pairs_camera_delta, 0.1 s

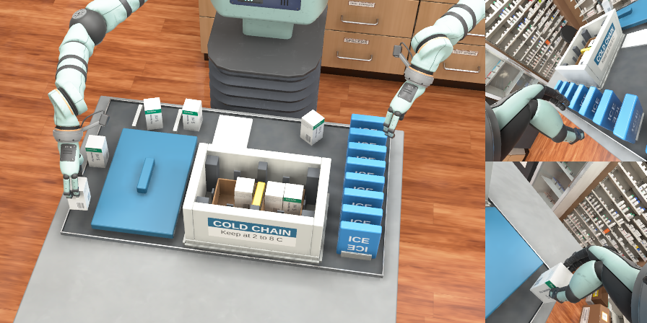R -383 55 1871, 0 64 76, -7 76 -64, 37, tips 13 13 105, 18 62 105, 3 63 105. L 354 -87 1878, 0 64 77, 55 -64 54, 48, tips 13 -9 105, 18 -69 106, 4 -70 106. Base. Camera 1579, 0 -65 -76

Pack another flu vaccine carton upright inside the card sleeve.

R: position x=+33 y=-21 z=-24 rotation rx=+0.1 ry=+0.3 rz=+0.4 grip=-15 thumb thumb_x=+0 thumb_y=+12 thumb_z=-1 index index_x=+0 index_y=-8 index_z=-1 middle middle_x=+0 middle_y=-5 middle_z=-1 | L: position x=+0 y=+0 z=+0 thumb thumb_x=+0 thumb_y=+0 thumb_z=+0 index index_x=+0 index_y=+0 index_z=+0 middle middle_x=+0 middle_y=+0 middle_z=+0 | base forward=+0 left=+0 turn_left=+0.0
